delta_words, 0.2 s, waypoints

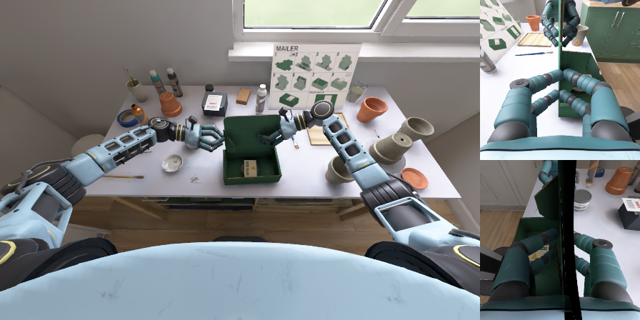R 79 486 389, -87 49 -3, -4 0 100, 2, tips 19 -9 127, 19 9 128, -19 10 128, -19 -12 129. L -72 498 382, 95 30 4, 4 0 -100, 0, tips 18 11 129, 19 -3 125, -19 -6 127, -19 6 127. Base. Head 1 60. Camera 1394, 0 86 50, 100 0 0

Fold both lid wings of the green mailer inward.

R left 3 down 1 near 1 tipright 1 close 2t500501499i500486493m500485493r500518493 L right 3 tipaway 0 open 4t500501501i500494504m500498502r500502502 B500500500
